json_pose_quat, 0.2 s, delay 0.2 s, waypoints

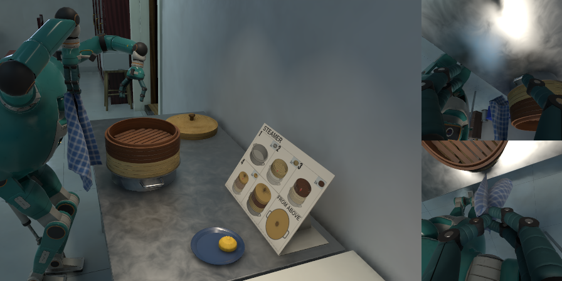R 263 -254 391, 0 1 -100, -1 -100 -1, 0, tips 0 -8 144, 12 3 146, -12 1 146. L 414 214 216, -18 -33 -93, 88 -47 -1, 92, tips 0 55 146, 12 -54 147, -12 -54 147. Base. Camera 564 -1475 764, 14 90 -42, 99 -13 6
{"right": {"position": [0.263, -0.254, 0.391], "rotation": [0.004, -1.000, 0.003, 0.002], "gripper": 0.000, "thumb": [0.000, -0.008, 0.144], "index": [0.012, 0.003, 0.146], "middle": [-0.012, 0.001, 0.146]}, "left": {"position": [0.414, 0.214, 0.216], "rotation": [0.096, 0.841, 0.507, -0.165], "gripper": 0.092, "thumb": [0.000, 0.055, 0.146], "index": [0.012, -0.054, 0.147], "middle": [-0.012, -0.054, 0.147]}, "base": [0.000, 0.000, 0.000]}

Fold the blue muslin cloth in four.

{"right": {"position": [0.262, -0.255, 0.391], "rotation": [0.004, -1.000, 0.003, 0.001], "gripper": 0.001, "thumb": [0.000, 0.016, 0.130], "index": [0.012, -0.017, 0.135], "middle": [-0.012, -0.017, 0.135]}, "left": {"position": [0.413, 0.214, 0.216], "gripper": 0.093, "thumb": [0.000, 0.056, 0.146], "middle": [-0.012, -0.055, 0.147]}, "base": [-0.083, 0.052, 0.155]}
